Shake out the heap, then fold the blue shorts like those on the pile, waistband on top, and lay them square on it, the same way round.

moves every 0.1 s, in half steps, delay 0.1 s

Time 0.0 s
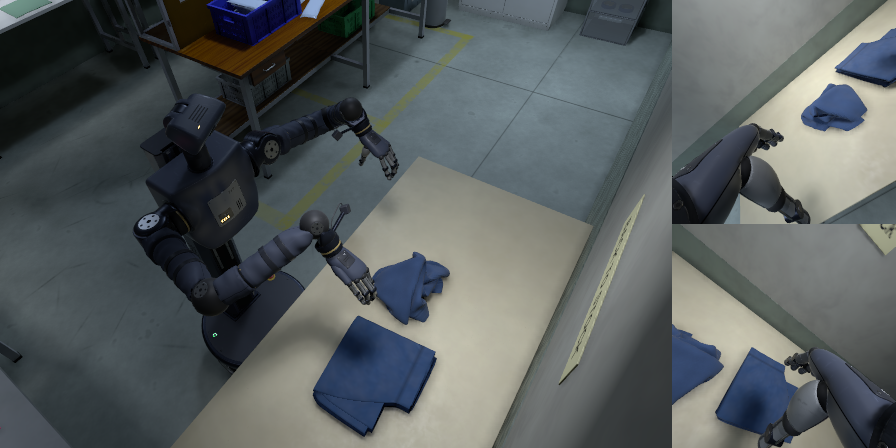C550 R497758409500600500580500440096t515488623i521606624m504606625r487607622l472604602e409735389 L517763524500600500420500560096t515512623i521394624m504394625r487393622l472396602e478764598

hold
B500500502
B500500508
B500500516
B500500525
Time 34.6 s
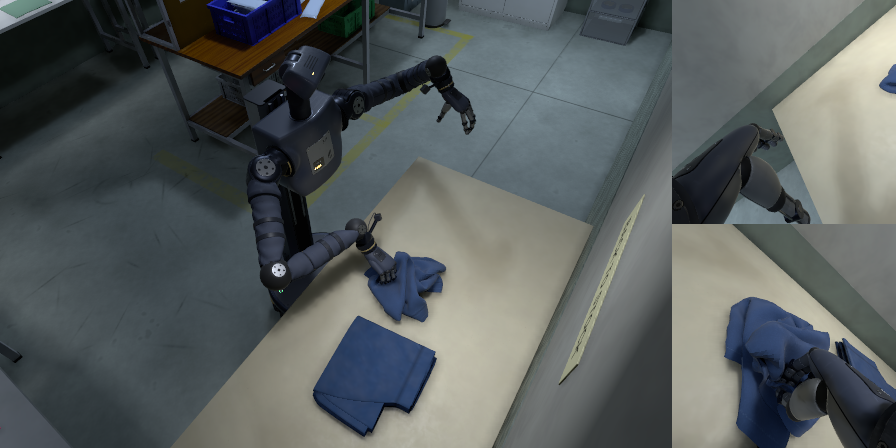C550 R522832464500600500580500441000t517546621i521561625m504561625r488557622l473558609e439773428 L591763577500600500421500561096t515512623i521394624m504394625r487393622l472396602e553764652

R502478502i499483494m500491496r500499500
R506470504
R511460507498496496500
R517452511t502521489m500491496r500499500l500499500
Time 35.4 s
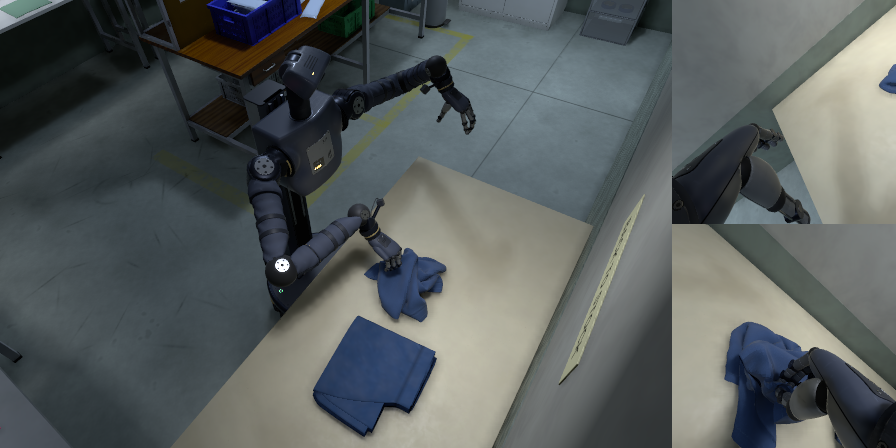C550 R528815467503600498583496444000t517546621i521560625m504560625r488555622l473557609e445766427 L591763577500600500421500561096t515512623i521394624m504394625r487393622l472396602e553764651

R529434518498496496500
R529434518497496494500
R528436520497496494500
R527438518496496496500
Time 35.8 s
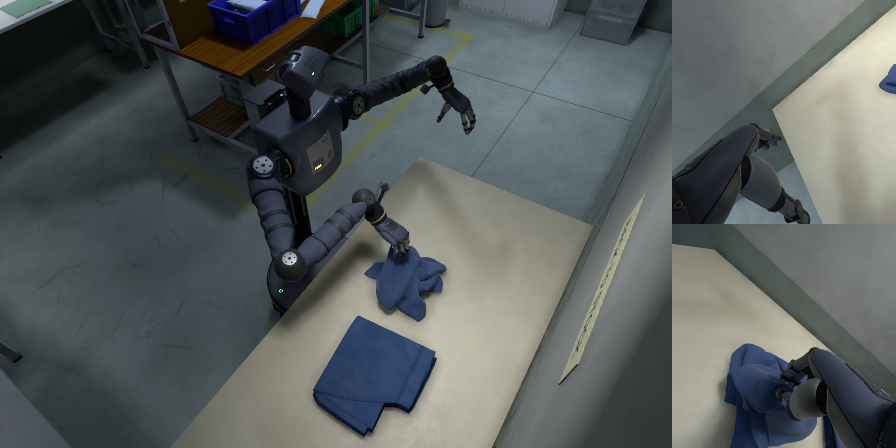C550 R534801471507600496584492447000t517546621i521560625m503560625r488555622l473557609e453760428 L591763577500600500421500561096t515512623i521394624m504394625r487393622l472396602e553764651

R527442518496494496500
R525446516498494496500
R521452516498496496500
R517458513497496494500
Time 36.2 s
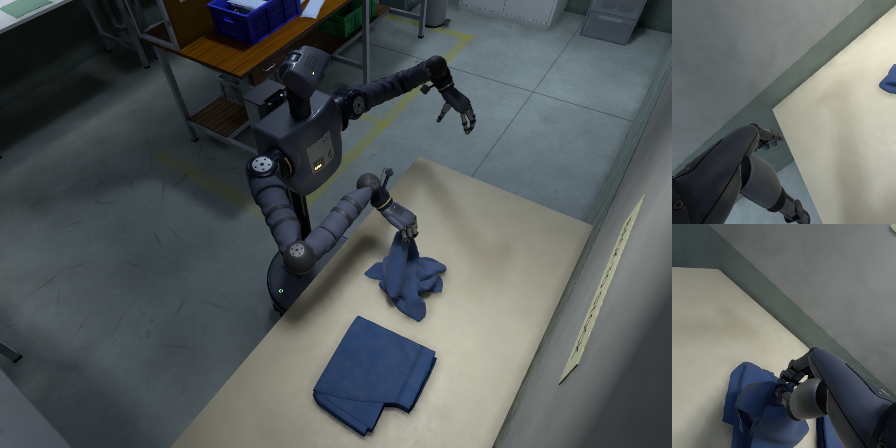C550 R540788475511599494586488450000t517546621i521560625m503560625r488555622l473557609e460754430 L591763577500600500421500561096t515512623i521394624m504394625r487393622l472396602e553764651

R515466509497496494500
R510478505
hold
hold
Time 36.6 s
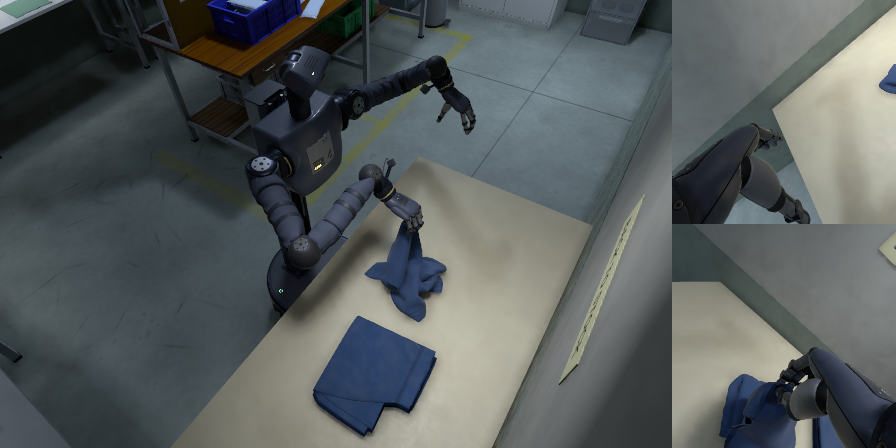C550 R543781477514599492587484453000t517546621i521560625m503560625r488555622l473557609e463750431 L591763577500600500421500561096t515512623i521394624m504394625r487393622l472396602e553764651

hold
hold
hold
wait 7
R504482502498496496500 L498502498496506498500m500501500r500501500
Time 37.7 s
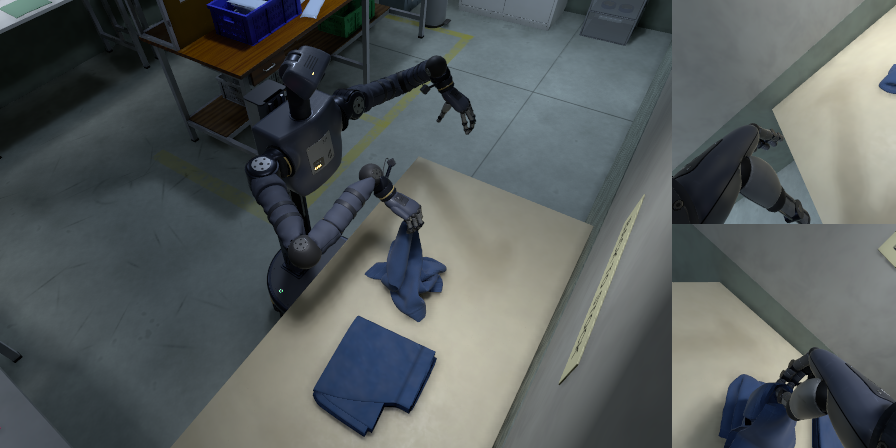C550 R543781477514599493586484452000t517546621i521560625m503560625r488555622l473557609e463750431 L591763577500600500421500561096t515512623i521394624m504394625r487393622l472396602e553764651

R510464505497494492500 L496504496490512495500t500499500m500501500r500502500l500501501
R513450507495494490500 L496506496489514493500t500495502i500503501
R517442509495494490500 L497508494489514493500t500498501i500502501m500502500r500501500
R519434510495494492500 L497508492488514495500
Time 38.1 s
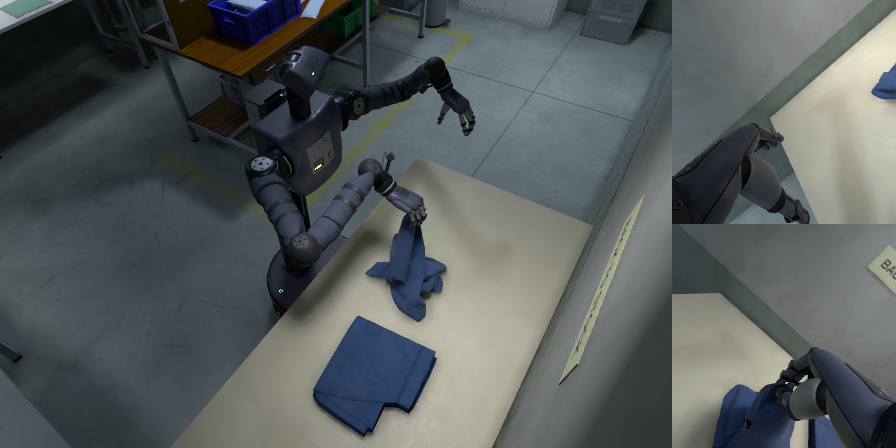C550 R546772478521597490587477456000t517546621i521560625m503560625r488555622l473557609e463747431 L591764575504600493427507568096t515510624i521396625m504395625r488395622l472397603e552772649

R519428510497494492500 L497508490490514495500i500501500m500502500r500501500l500501500
R521422508497494490500 L497508490490514495500
R523418508495494490500r500499500 L495510490488514495500t500499500m500501500r500502500l500501501
R525416510495494490500 L495512488489514493500m500501500l501502502
